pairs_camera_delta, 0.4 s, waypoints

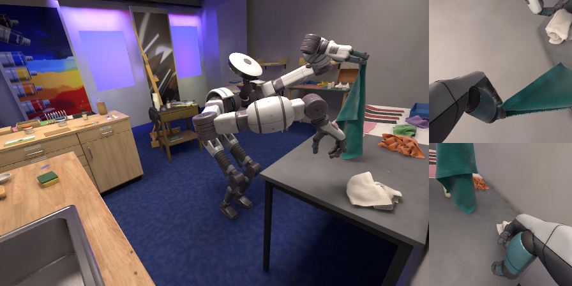R 498 39 893, -1 80 60, 97 15 -18, 46, tips 21 25 153, 30 91 155, 6 91 154. L 704 -392 940, 96 24 10, 0 -38 92, 0, tips 21 -48 154, 25 -66 155, 6 -62 155. Base. Camera 1407, -8 -91 -41

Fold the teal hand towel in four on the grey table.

R: position x=+6 y=-13 z=+6 rotation rx=+5.1 ry=+5.3 rz=-2.3 grip=+4 thumb thumb_x=+0 thumb_y=-2 thumb_z=+0 index index_x=+0 index_y=+2 index_z=+0 middle middle_x=+0 middle_y=+2 middle_z=+0 | L: position x=+1 y=+5 z=+2 rotation rx=+0.8 ry=+4.1 rz=+1.9 grip=+1 thumb thumb_x=+5 thumb_y=-35 thumb_z=-15 index index_x=+4 index_y=+23 index_z=-10 middle middle_x=+1 middle_y=+11 middle_z=-6
